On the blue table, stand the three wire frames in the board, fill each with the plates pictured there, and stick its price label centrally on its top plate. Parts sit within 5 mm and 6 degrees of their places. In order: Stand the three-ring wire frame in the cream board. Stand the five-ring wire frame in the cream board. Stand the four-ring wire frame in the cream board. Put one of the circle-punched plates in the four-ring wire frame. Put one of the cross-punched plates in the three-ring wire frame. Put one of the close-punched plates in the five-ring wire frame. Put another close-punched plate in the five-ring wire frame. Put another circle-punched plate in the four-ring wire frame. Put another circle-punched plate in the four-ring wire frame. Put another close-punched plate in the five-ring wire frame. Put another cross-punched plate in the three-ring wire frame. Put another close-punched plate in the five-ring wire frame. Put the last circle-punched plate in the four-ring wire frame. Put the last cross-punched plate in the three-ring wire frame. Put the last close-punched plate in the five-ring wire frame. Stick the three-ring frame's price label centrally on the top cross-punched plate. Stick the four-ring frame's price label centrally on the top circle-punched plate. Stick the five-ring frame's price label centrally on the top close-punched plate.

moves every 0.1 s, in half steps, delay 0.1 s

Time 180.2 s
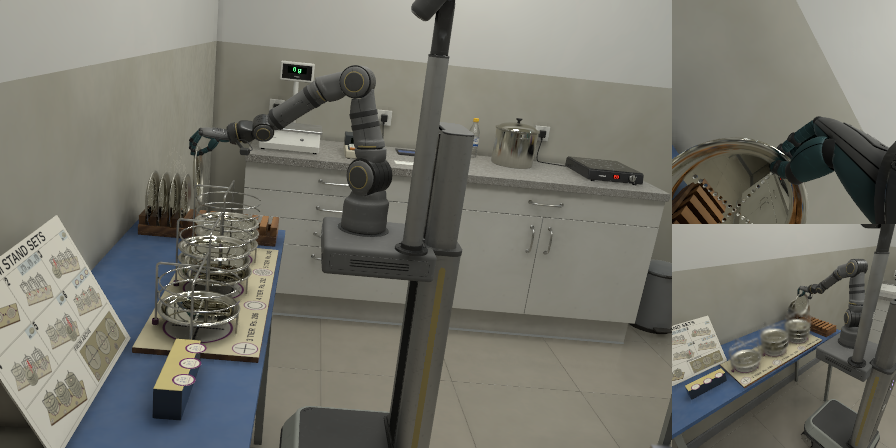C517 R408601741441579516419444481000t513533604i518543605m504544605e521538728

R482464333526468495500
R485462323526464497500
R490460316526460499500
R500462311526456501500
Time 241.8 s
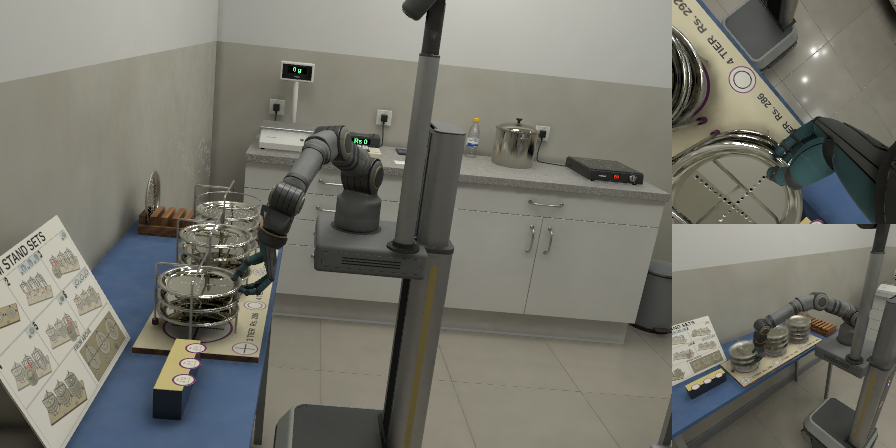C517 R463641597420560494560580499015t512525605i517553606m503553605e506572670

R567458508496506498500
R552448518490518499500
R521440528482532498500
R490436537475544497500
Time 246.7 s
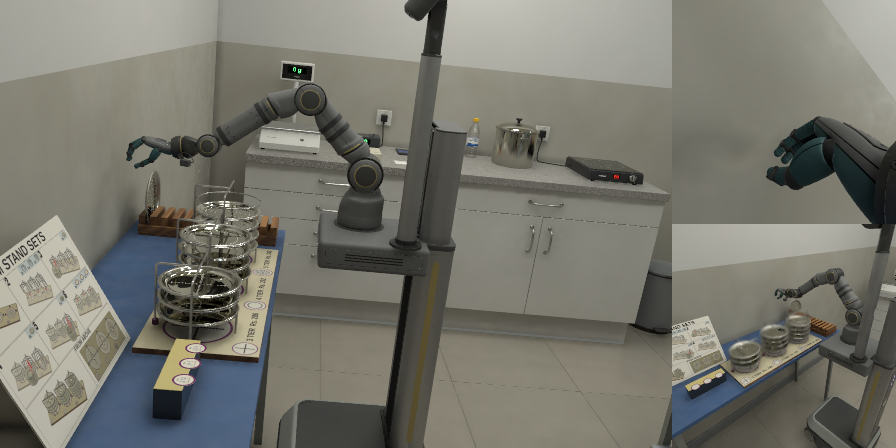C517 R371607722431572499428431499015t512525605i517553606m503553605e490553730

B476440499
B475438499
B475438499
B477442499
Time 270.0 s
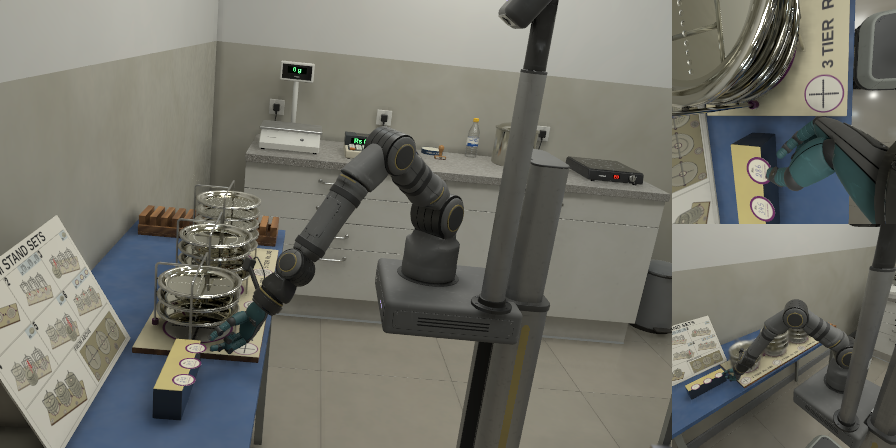C517 R456656554421528445510594533009t513524605i513554605m505537562e535561599

R477504495
R482502498
hold
R494498501
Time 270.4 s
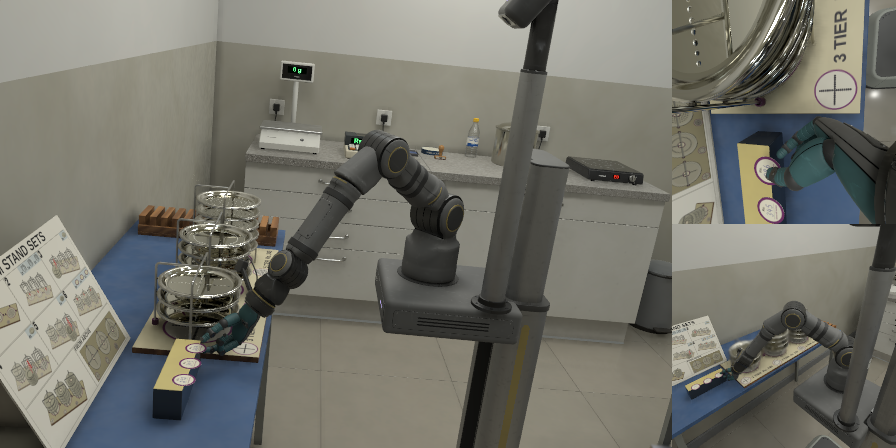C517 R452657553421527445510594532009t513524605i513554605m505537562e532563600

R498498500
hold
Rt500503500i500497500
Rt500505500i500495500
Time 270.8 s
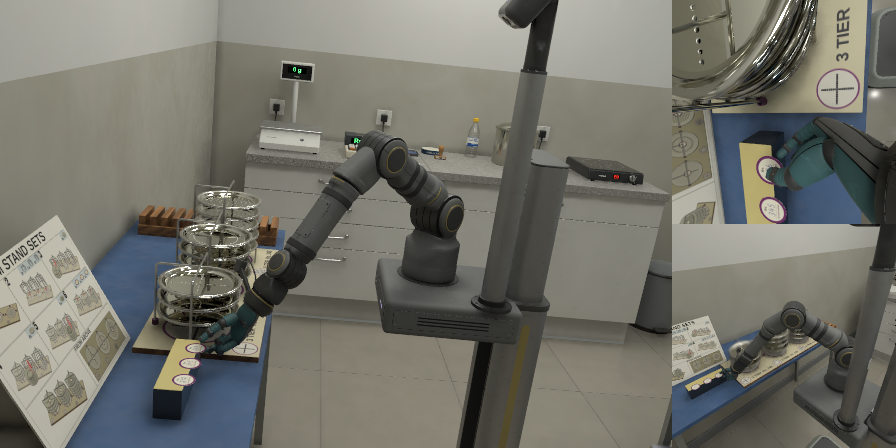C517 R452657553421527445510594532008t513524605i513554605m505537562e531563600

Rt500505500i501495500
Rt500505500i501494500
Rt500505500i501494500
Rt500505500i501494500
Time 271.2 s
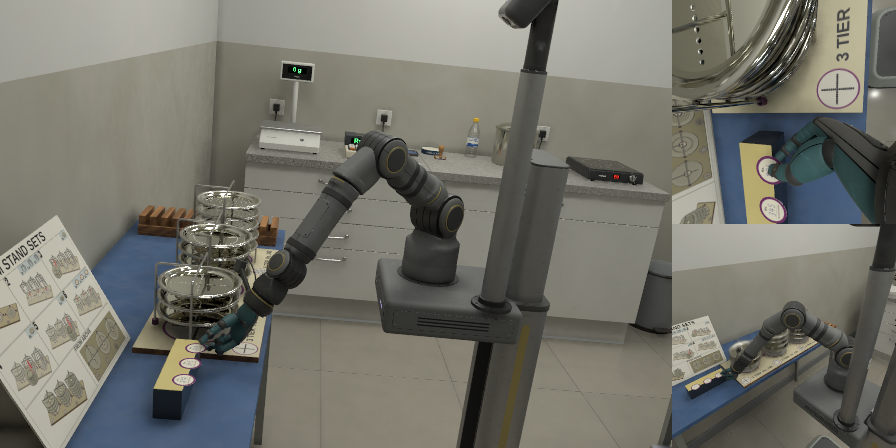C517 R452657553421527445510594532000t513530605i514548606m505537562e531564600

Rt500505500i501495499
Rt500502500i500496499
Rt501506498i501493498m500500499
Rt501508497m500500497
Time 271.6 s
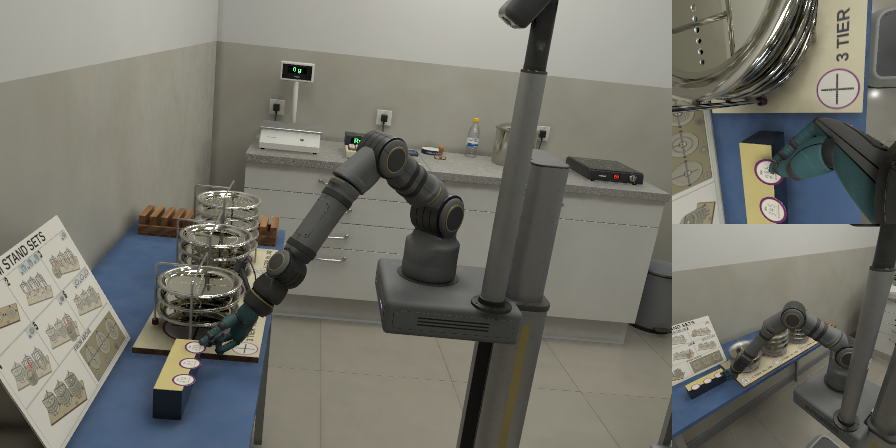C517 R452657553421527445510594532000t513533605i514543605m505537562e531563600

Rt501509497i501493498
Rm500500497
Ri501492497m500500497
R500498502
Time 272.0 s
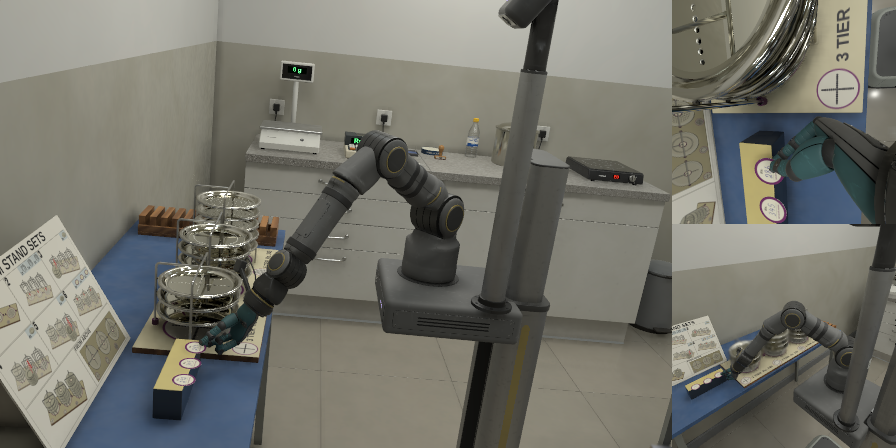C517 R452657553421527445510594532000t513534605i514543605m505537559e531563600

R500494502t500509497m500500497
R498486502504500499500
R496478502512500496500m500500498
R498464500521500493500t501509497i502491497m500500498e477490543
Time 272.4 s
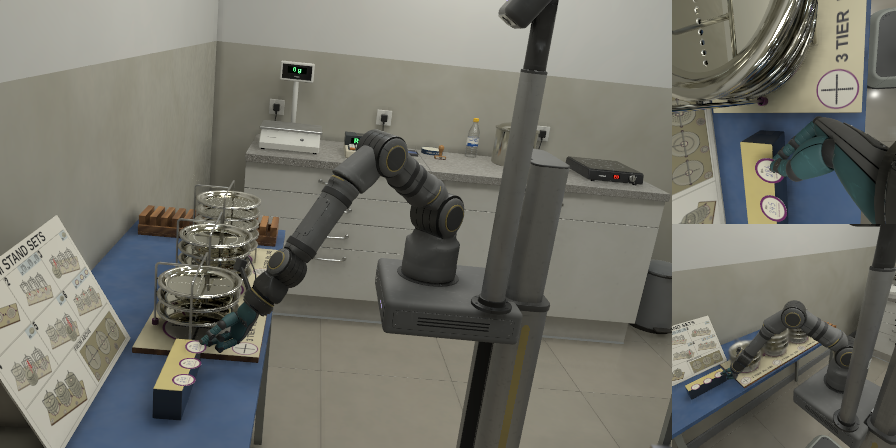C517 R452656553421528445510594533000t513534604i514543605m505537556e531563601

R500450500531500490500t501509497e479490543
R507434505539502487500i501490496m500501498
R512420519542506484500t502510496
R515410536542512482500t502511496i501490496
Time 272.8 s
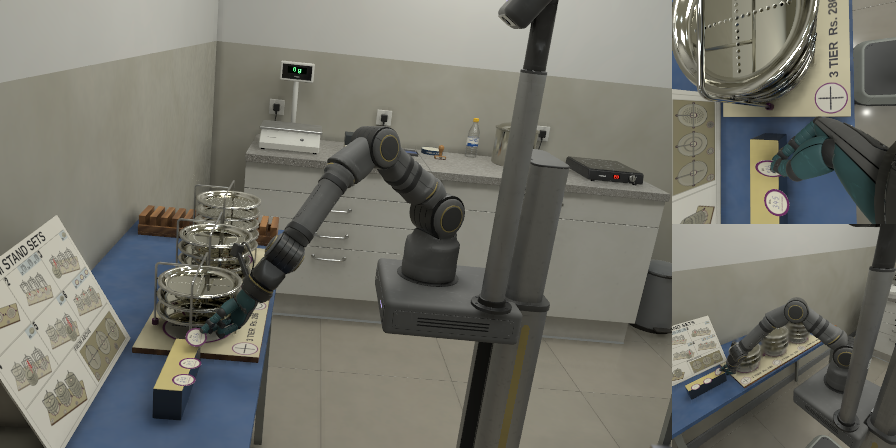C517 R452648553422540451514586548000t512534604i514542605m505538553e528561608

R515404553542518482500t502512496i502489496
R515408571538520483500
R512418593534518485500
R507438616525514491500
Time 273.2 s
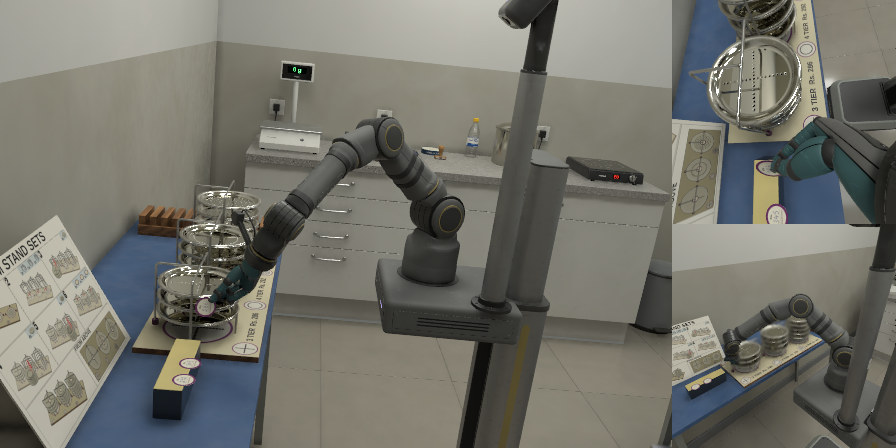C517 R454634562424557469527572564000t512534605i514542605m505538553e530557611

R501462635515508494500
R494484644
R488500645504502499500
R482508629
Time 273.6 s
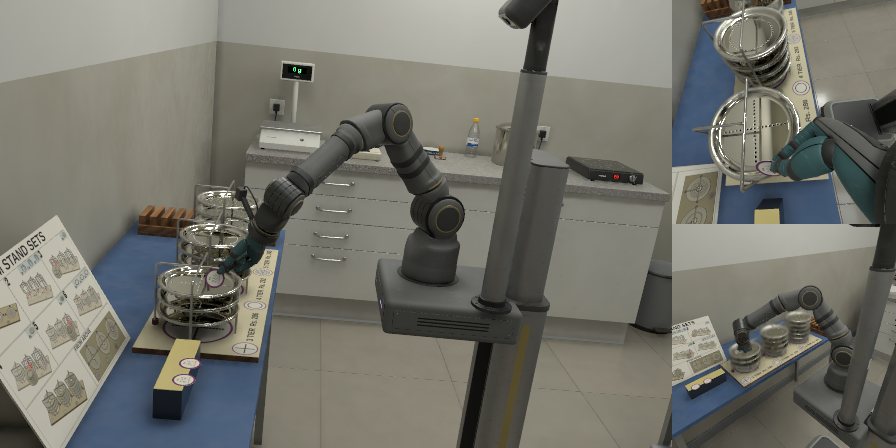C517 R455628583425562477532565569000t512534605i514542605m505538553e534550619

R481512603
R483510571
hold
R496502517
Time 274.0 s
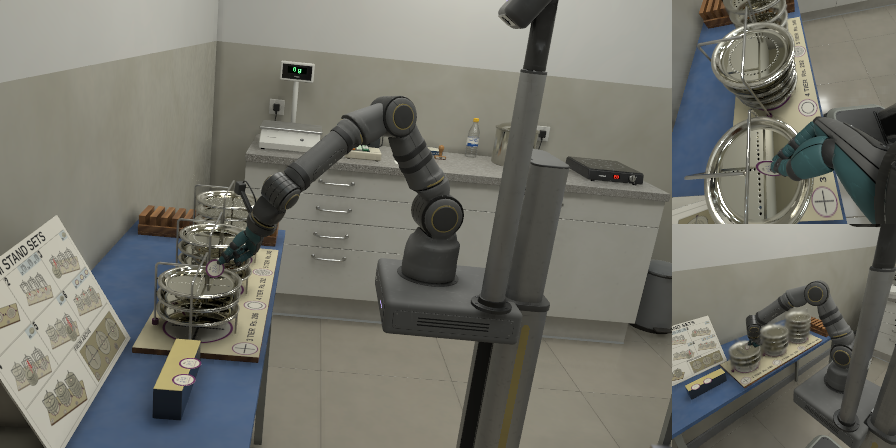C517 R452630599424561478532565569000t512534605i514542605m505538553e537547626

hold
Rt504512495i502490496
hold
hold
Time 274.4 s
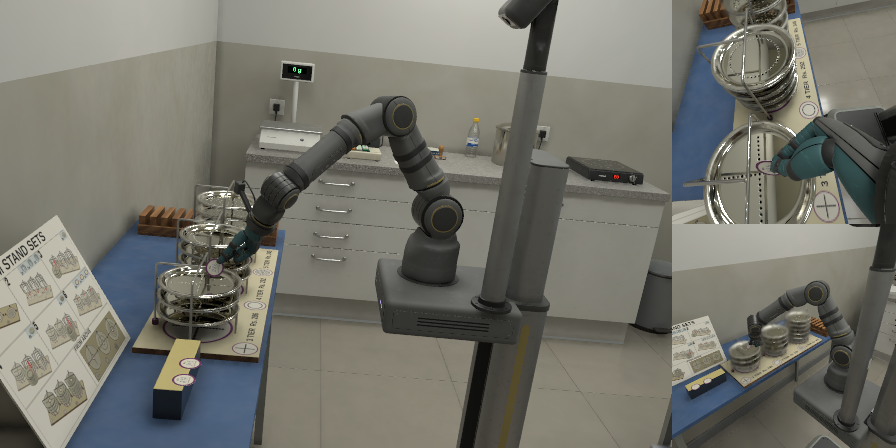C517 R452630600424562478532564569000t512534605i515541605m505538553e537546627

hold
hold
R500500500
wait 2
R477510495t503514495i500492497
R456520490500502500500
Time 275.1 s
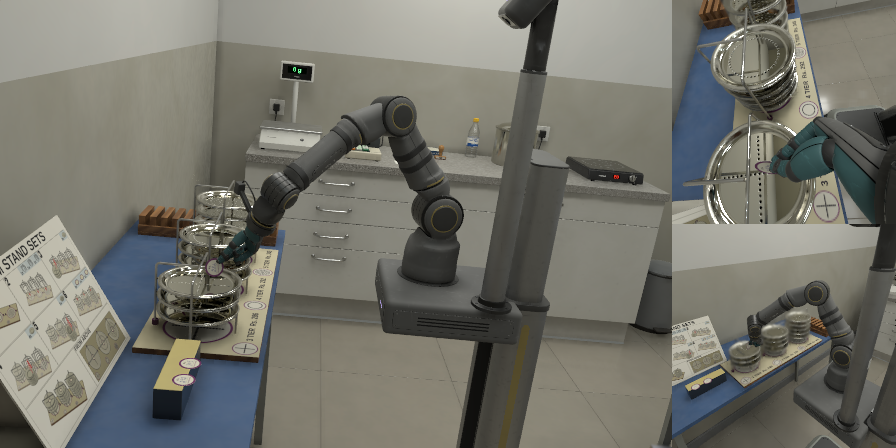C517 R452630600424562478532564569000t513533605i516540605m505538553e537547627

R450530488
R461532491
R477526497
R490518501500500500500t503510497i501493498
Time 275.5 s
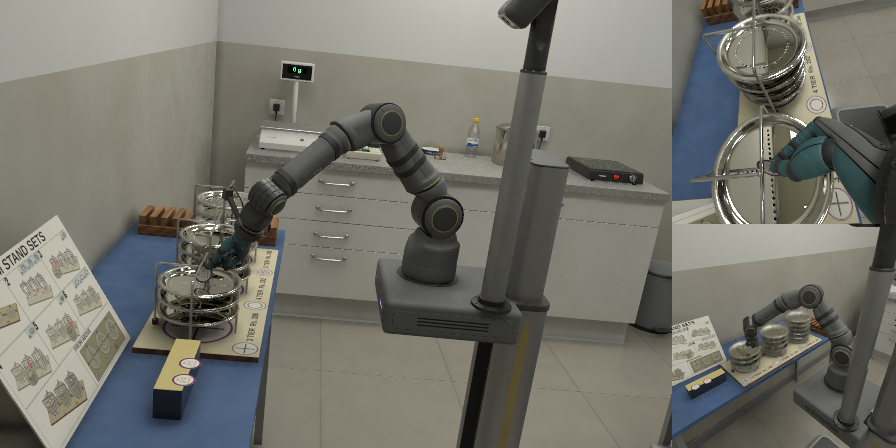C517 R445634598424562479533564569000t513534604i514542605m505538553e531551625

R496512501506500497500t501503499i500498499
R500508500513500494500t500499500i500501500
R500506498521500489500
R499506496527498488500t500499500i500503501
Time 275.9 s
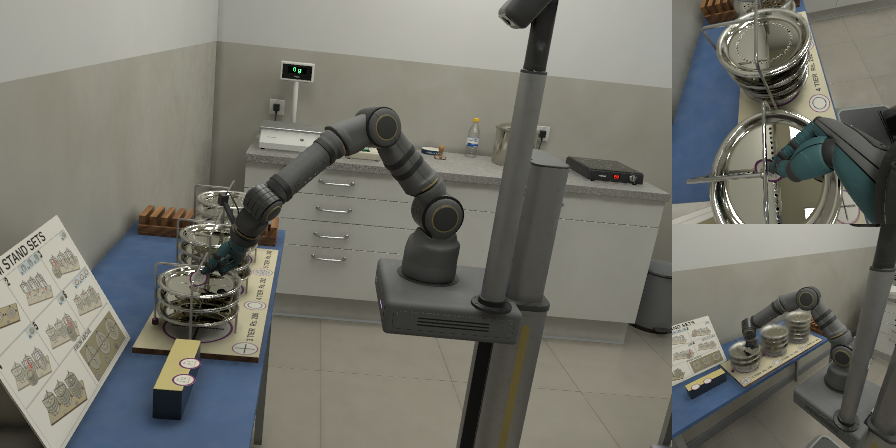C517 R444637598425563481534562571000t513532605i514542605m505538553e528554624

R499506494530500486500t500499499i499504501
R497506492532500486500t500496499i499509500m500500501
R497504492532500484500t500489499i498517500m500499505
R497504492534500483500t500491500i499516498m500498506
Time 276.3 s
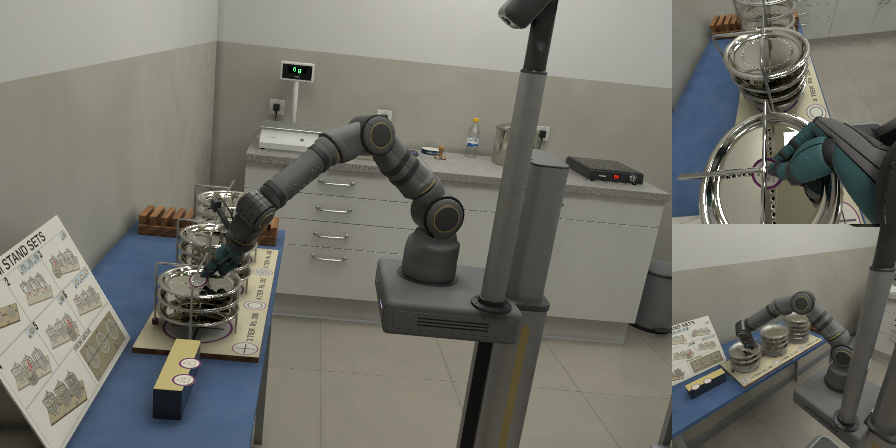C517 R444638597430571491538548579000t513530604i514545606m505538553e525558619

R497504492534500483500t500496500i499512497m500500504
R497504492532500486500t500499500i499507497m500501503
R497504494523500489500m500500504
Ri500502500
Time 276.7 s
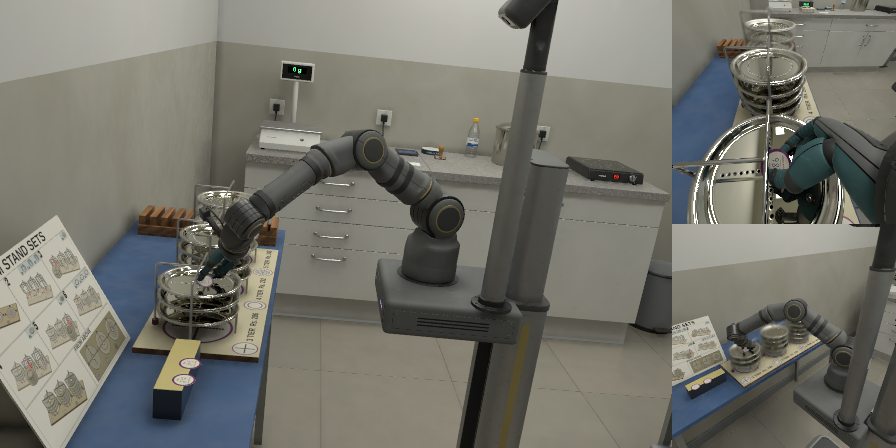C517 R444639596437577505541528587014t513522604i512561603m505537559e521566613

Ri500500501
Ri500498502
Ri500497502
Ri500497502
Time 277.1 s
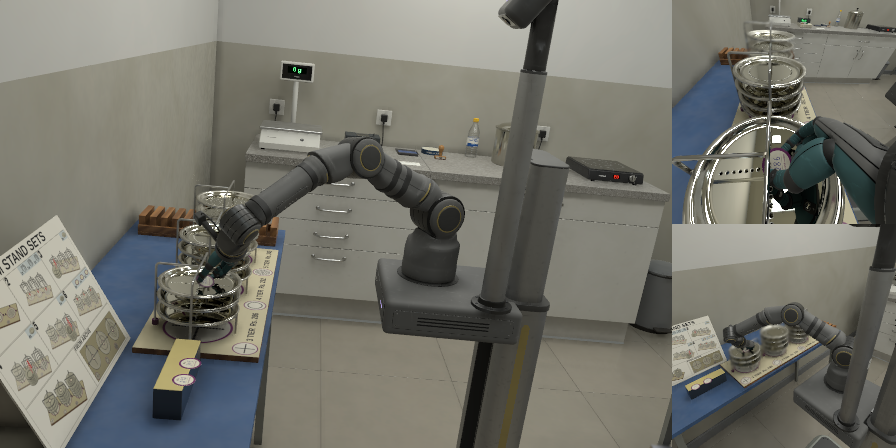C517 R444640596439579509542522588015t513522604i512562603m505536562e520569611

Ri500497501
Ri500497501
hold
R498502500500498500500i500498500
